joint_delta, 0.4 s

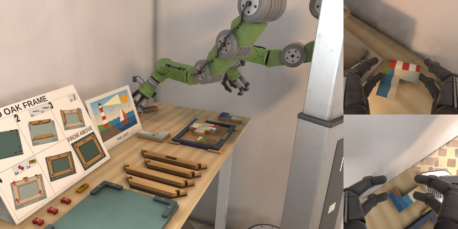R joints -25 -27 88 36 99 142 -30, 429 -146 135, -5 -46 -88, -99 10 0, 48, tips 18 -32 131, 18 32 131, -18 31 131, -18 -32 130. L joints -3 36 -3 55 119 85 -45, 688 313 65, 32 55 -77, 87 -49 1, 91, tips 18 54 147, 18 -53 147, -18 -46 147, -18 46 147. Torso joints 753. Base. Camera -581 1079 570, 73 -59 -34, -62 -79 2

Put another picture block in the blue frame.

R500500500500500500500500t500500500i500500500m500500500r500500500 L500479533547484564439501t500499500i500500500m500518499r500481499 B500500500
